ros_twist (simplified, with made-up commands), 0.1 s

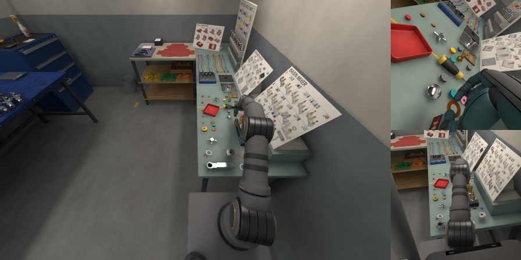R 684 -115 896, 0 2 -100, 98 -17 0, 10, tips 15 22 91, 15 53 92, 6 38 54. Base. Head 0 50. Camera 17 158 1517, 64 0 -77, 0 -100 0

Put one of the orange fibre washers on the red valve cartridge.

twist: {linear: {x: -0.031, y: -0.102, z: 0.096}, angular: {x: 0.13, y: -0.02, z: -0.26}}
gripper: {position: 0.000}
thumb: {thumb_x: 0.000, thumb_y: 0.000, thumb_z: 0.000}
index: {index_x: 0.000, index_y: 0.000, index_z: 0.000}
middle: {middle_x: 0.000, middle_y: 0.000, middle_z: 0.000}
cmd_vel: {linear: {x: 0.000, y: 0.000}, angular: {z: 0.00}}
head: {pan: 0.00, tilt: 0.00}
